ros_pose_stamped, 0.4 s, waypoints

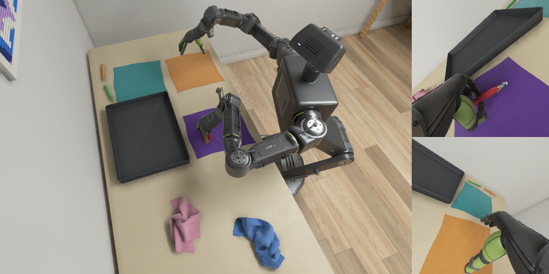R 501 -338 953, 0 0 -100, 100 0 0, 96, tips 15 -12 123, 21 106 124, 4 106 125, -13 107 122, -28 104 102. L 440 56 803, 0 0 -100, -96 -29 0, 3, tips 18 -34 106, 19 -59 107, 7 -45 64, -10 -42 58, -22 -41 52. Base. Camera 471 728 1835, -2 -52 -85, -100 3 0
right_pose: {position: {x: 0.5006, y: -0.3380, z: 0.9526}, orientation: {x: -0.707, y: -0.707, z: 0.000, w: 0.001}}
right_gripper: {position: 0.0960}
right_thumb: {thumb_x: 0.0149, thumb_y: -0.0120, thumb_z: 0.1231}
right_index: {index_x: 0.0211, index_y: 0.1056, index_z: 0.1242}
right_middle: {middle_x: 0.0039, middle_y: 0.1063, middle_z: 0.1253}
right_ring: {ring_x: -0.0125, ring_y: 0.1067, ring_z: 0.1216}
right_little: {little_x: -0.0281, little_y: 0.1044, little_z: 0.1022}
left_pose: {position: {x: 0.4400, y: 0.0558, z: 0.8030}, orientation: {x: 0.803, y: -0.596, z: 0.002, w: 0.001}}
left_gripper: {position: 0.0034}
left_thumb: {thumb_x: 0.0177, thumb_y: -0.0336, thumb_z: 0.1058}
left_index: {index_x: 0.0187, index_y: -0.0593, index_z: 0.1071}
left_middle: {middle_x: 0.0066, middle_y: -0.0446, middle_z: 0.0640}
left_ring: {ring_x: -0.0098, ring_y: -0.0415, ring_z: 0.0576}
left_little: {little_x: -0.0219, little_y: -0.0415, little_z: 0.0519}
base: {forward: 0.0000, left: 0.0000, turn_left: 0.000}

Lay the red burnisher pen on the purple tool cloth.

right_pose: {position: {x: 0.5006, y: -0.3380, z: 0.9526}, orientation: {x: -0.707, y: -0.707, z: 0.001, w: 0.001}}
left_pose: {position: {x: 0.4396, y: 0.0543, z: 0.7913}, orientation: {x: 0.799, y: -0.601, z: 0.003, w: 0.005}}
left_gripper: {position: 0.0004}
left_thumb: {thumb_x: 0.0182, thumb_y: -0.0361, thumb_z: 0.1050}
left_index: {index_x: 0.0192, index_y: -0.0564, index_z: 0.1057}
left_middle: {middle_x: 0.0066, middle_y: -0.0447, middle_z: 0.0640}
left_ring: {ring_x: -0.0099, ring_y: -0.0417, ring_z: 0.0575}
left_little: {little_x: -0.0214, little_y: -0.0407, little_z: 0.0524}
base: {forward: 0.0000, left: 0.0001, turn_left: 0.000}
